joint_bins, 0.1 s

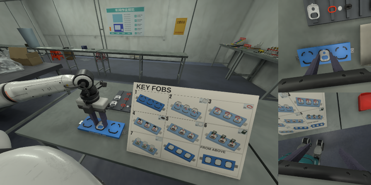R joints 131 51 -88 119 -50 106 -105, 300 -199 1072, 0 0 -100, 0 -100 0, 128. L joints 122 93 -120 132 -89 93 58, 301 380 851, 0 0 -100, 32 -95 0, 42. Torso joints 276. Base. Camera 145 47 1263, 70 44 -57, 53 -85 0

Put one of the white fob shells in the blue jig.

128 128 128 128 128 128 128 255 128 128 128 128 128 128 128 113 128 128 128 128
